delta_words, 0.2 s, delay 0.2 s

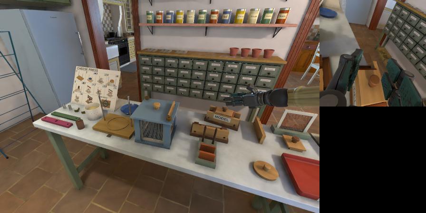R 411 386 735, -53 42 74, 79 -8 61, 48. Base. Camera 580, 0 51 86, 100 0 0

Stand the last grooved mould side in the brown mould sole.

R right 90 up 1 away 40 tipnear 3 cw 26 tipleft 1 B500500500
